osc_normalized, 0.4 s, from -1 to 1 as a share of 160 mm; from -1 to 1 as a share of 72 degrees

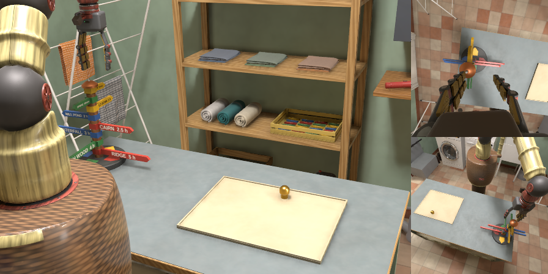R 795 153 1200, 1 0 -100, -11 -99 0, 72. Base. Camera -775 -514 1619, 90 17 -39, 17 -99 -4

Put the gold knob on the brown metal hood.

[-0.202, -0.633, 0.000, 0.003, 0.007, 0.287, 0.05, 0.000, 0.000, 0.000]
